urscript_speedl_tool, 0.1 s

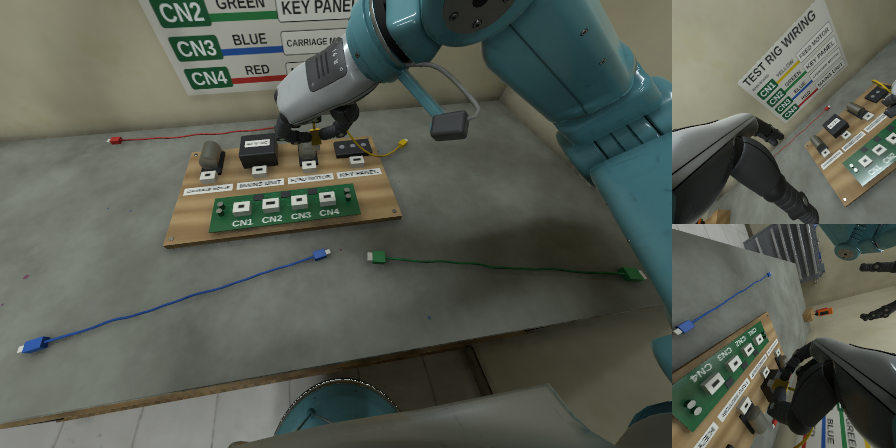R -31 197 285, -8 86 50, -99 -1 -15, 3, tips 19 33 107, 21 57 108, 6 45 63. L -260 37 201, 0 100 0, 15 0 -99, 96, tips 15 12 123, 21 -106 124, 4 -106 125. Base. Camera 1142, 0 83 56, 100 0 0

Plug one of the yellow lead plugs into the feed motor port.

speedl(in_tool([-0.076, 0.026, 0.172, 0.05, -0.73, -0.01]), a=5) # right
rq_move(254) # right
set_thumb([0.000, 0.000, 0.000]) # right
set_index([0.000, 0.000, 0.000]) # right
set_middle([0.000, 0.000, 0.000]) # right
speedl(in_tool([0.000, 0.000, 0.000, 0.00, 0.00, 0.00]), a=5) # left
rq_move(0) # left
set_thumb([0.000, 0.000, 0.000]) # left
set_index([0.000, 0.000, 0.000]) # left
set_middle([0.000, 0.000, 0.000]) # left
set_base([0.000, 0.000, 0.00])
